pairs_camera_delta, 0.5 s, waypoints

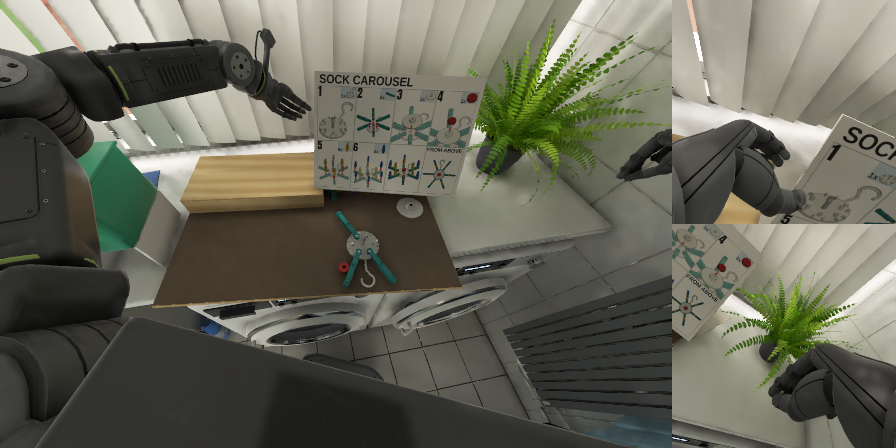R 528 -87 401, 1 51 86, 13 -86 50, 0, tips 13 38 103, 21 42 105, 4 41 105, -9 34 51, -18 33 46. L -81 -305 587, 84 29 47, 33 41 -85, 36, tips 12 -15 104, 17 -63 105, 4 -63 105, -11 -64 102, -23 -66 92. Base. Head 13 54. Camera 574, 0 -58 -81

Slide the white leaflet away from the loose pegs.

R: position x=+0 y=+0 z=+1 rotation rx=-0.1 ry=-0.1 rz=+0.0 thumb thumb_x=+0 thumb_y=+1 thumb_z=-1 index index_x=+0 index_y=-1 index_z=+0 middle middle_x=+0 middle_y=-1 middle_z=+0 ring ring_x=+0 ring_y=+0 ring_z=+0 little little_x=+0 little_y=+0 little_z=+0 | L: position x=+37 y=+8 z=+14 thumb thumb_x=+0 thumb_y=+0 thumb_z=+0 index index_x=-1 index_y=+0 index_z=+0 ring ring_x=+0 ring_y=+0 ring_z=+0 little little_x=+0 little_y=+0 little_z=+0 | base forward=+0 left=+0 turn_left=+0.0
